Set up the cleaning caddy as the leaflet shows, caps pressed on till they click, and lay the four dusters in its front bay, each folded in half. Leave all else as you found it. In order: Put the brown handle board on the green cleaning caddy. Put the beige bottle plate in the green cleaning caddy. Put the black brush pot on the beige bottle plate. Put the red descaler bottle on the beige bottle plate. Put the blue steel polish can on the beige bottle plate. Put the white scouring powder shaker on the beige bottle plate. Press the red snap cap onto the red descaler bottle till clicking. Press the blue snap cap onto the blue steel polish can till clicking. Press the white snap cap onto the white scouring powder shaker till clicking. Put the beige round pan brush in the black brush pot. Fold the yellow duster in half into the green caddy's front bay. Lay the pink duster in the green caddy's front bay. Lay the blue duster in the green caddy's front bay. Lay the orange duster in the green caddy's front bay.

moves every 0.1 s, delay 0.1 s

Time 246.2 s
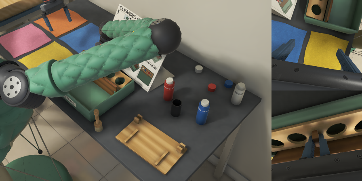C547 R457767533482597481571500430014e521653446 L402733580529592472431500427110e269712630

R499499499
R498498498500500500500
R497498497
R497498497
R497499497499500501500
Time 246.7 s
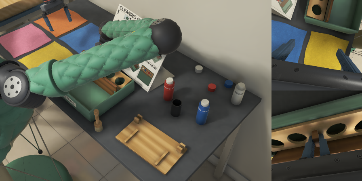C547 R456767533482597481571500430014e521653446 L402733580529592472431500427110e269712630

R498500498497500502500
R499502499496500504500
R500502500495500505500
R500503500495500505500
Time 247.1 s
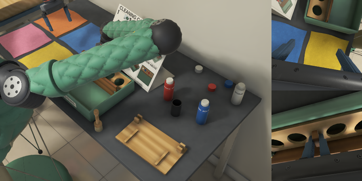C547 R456768533478595478571500429014e521654447 L402733580529592472431500427110e269712630

R500503500494500505500
R500503500494500505500
R499503499495500505500e499504516
R499503499496500504500e497498517
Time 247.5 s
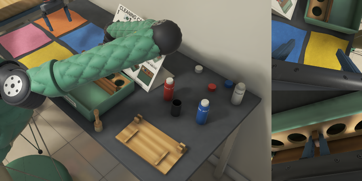C547 R456770533471591470571500429014e522657450 L402733580529592472431500427110e269712630

R500503499497500503500e496496516
R500502499
R500502499
hold
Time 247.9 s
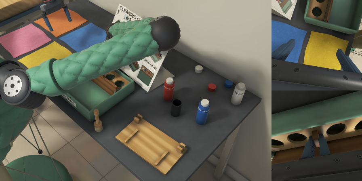C547 R456771533467589467571500429014e521655453 L402733580529592472431500427110e269712630

hold
R500503499
R500504499
R500505499
R500506499
R500507499
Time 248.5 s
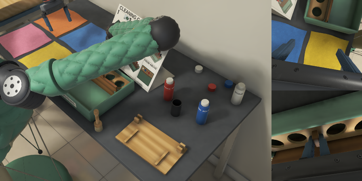C547 R456771533467589467571500429014e521656454 L402733580529592472431500427110e269712630

hold
hold
R500502499
R500500499500500500518
R500499499
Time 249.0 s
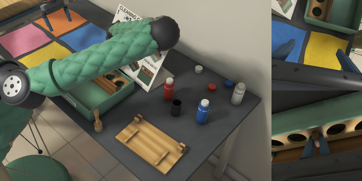C547 R456771533467588467571500430014e521656454 L402733580529592472431500427110e269712630

hold
hold
R498498499
R498493499501500499500
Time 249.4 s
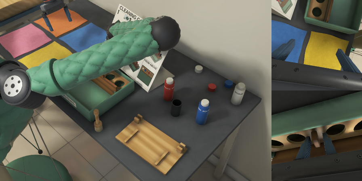C547 R457771533467588467571500430032e521655454 L402733580529592472431500427110e269712630

R499486500
R500475500502500498500
R500466499503500496509
R501460498505500495500
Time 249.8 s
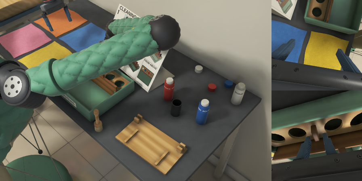C547 R457764533469590469571500429032e520653451 L402733580529592472431500427110e269712630

R504458497506500494524
R507459496507500493500
R509460494508500492514e495487473
R510461494508500491500e496490472
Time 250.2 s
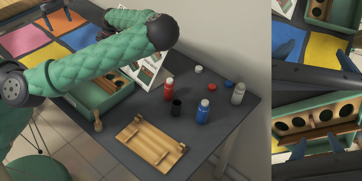C547 R460746532479595479571500429070e517643436 L402733580529592472431500427110e269712630

R510463493507500492505
R507473495505500494500
R504481497504500496500
R501491499
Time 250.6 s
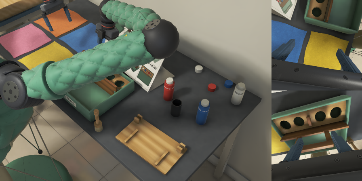C547 R463735529487598487571500429075e515641425 L402733580529592472431500427110e269712630

hold
hold
hold
hold
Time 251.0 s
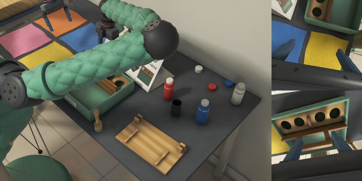C547 R464734530488598487571500429075e515640425 L402733580529592472431500427110e269712630

hold
R499498499500500499500
R501498499
R502497498
R503497498
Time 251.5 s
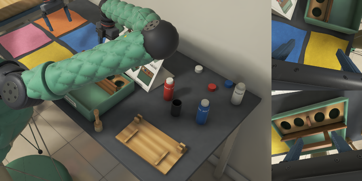C547 R464734529488599487571499429075e515640424 L402733580529592472431500427110e269712630

R504497497500501499500e498496503
R506496497e498495500
R507495496501501498500e497496500
R508495496e498497498
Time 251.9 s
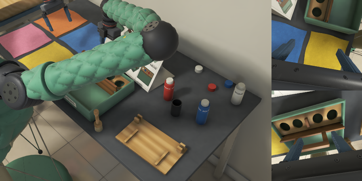C547 R467733528489599488570499429075e514639421 L402733580529592472431500427110e269712630

R509495495500501498500e499497497
R511494495500501498500e498496498
R512494494500501498500e497495497
R512493494501501497500e497495495
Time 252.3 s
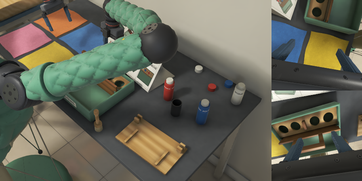C547 R472731526491599488569498428075e513638417 L402733580529592472431500427110e269712630

R513493493501501497500e497496494
R514493492501502498500e496496494
R515493491500502498500e496496493
R516492491501502497500e496496492
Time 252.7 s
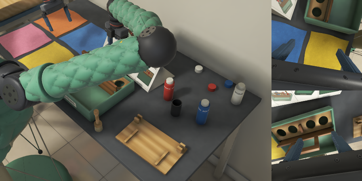C547 R478729523494599490567496426075e511637411 L402733580529592472431500427110e269712630

R516492490501502497500e496496491
R517491489501502497500e495495491
R518491489500502497500e495496490
R518491488500502497500e495497490
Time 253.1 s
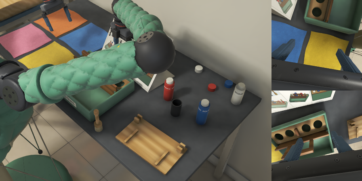C547 R485726520497600491565495424075e510637406 L402733580529592472431500427110e269712630

R518491487501502498500e494497489
R519491486501502498500e495497487
R519491485501502497500e495498488
R519492485501503497500e495499488
